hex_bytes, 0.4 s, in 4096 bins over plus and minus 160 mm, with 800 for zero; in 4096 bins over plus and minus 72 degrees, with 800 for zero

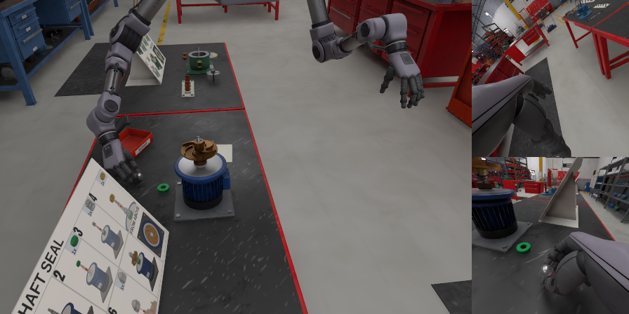R -337 696 917, 53 85 2, 4 -1 -100, 20, tips 15 29 124, 22 64 125, 5 64 125, -12 43 56, -28 40 51. L 509 470 1031, 0 100 0, -31 0 95, 96, tips 15 12 123, 26 -105 124, 5 -106 125, -16 -106 122, -40 -102 103. Base. Camera 1520, 0 56 83, 100 1 0

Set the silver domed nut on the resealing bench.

8017FD8098087FE7FDC307ED74D82E8068608198008608267FF7F38088007F4800800800800800800800000800800800800800800800800800800800800800800800800800800
